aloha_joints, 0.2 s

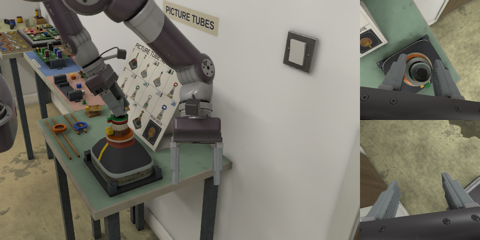R joints 17 21 65 50 139 -61 129, 405 -428 247, -31 -50 -81, -86 51 1, 74. L joints -22 9 62 88 129 14 33, 442 -7 222, 39 -35 -85, -66 -75 0, 47. Torso joints 813. Base. Camera 33 -895 690, 51 73 -46, 83 -56 3
[-0.377, 0.150, 1.087, 1.532, 2.256, 0.239, 0.573, 0.49, 0.296, 0.373, 1.132, 0.874, 2.428, -1.068, 2.258, 0.78, 0.813, 0.000, 0.000, 0.000]

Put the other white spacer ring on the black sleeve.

[-0.367, 0.112, 1.182, 1.481, 2.313, 0.275, 0.509, 0.39, 0.296, 0.373, 1.132, 0.875, 2.428, -1.068, 2.258, 0.78, 0.813, 0.000, 0.000, 0.000]
